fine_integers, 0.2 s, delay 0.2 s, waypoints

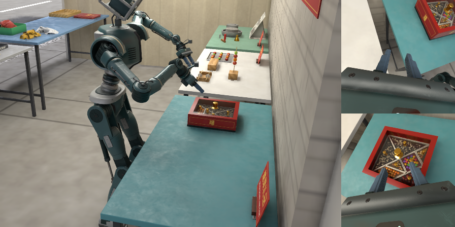R 516 -34 206, 60 37 -71, 53 -85 0, 54. L 384 436 202, 63 -33 -70, -46 -89 0, 36. Base. Camera 785 -1944 903, -20 89 -41, 97 23 3
51607,-3407,20552,-26233,-7465,-10811,5407,38414,43590,20208,26592,-6533,11115,3647,0,0,0

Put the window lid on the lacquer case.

51280,-3602,20693,-26286,-7443,-10722,5407,38437,43568,20217,26599,-6534,11108,3647,-72,34,0
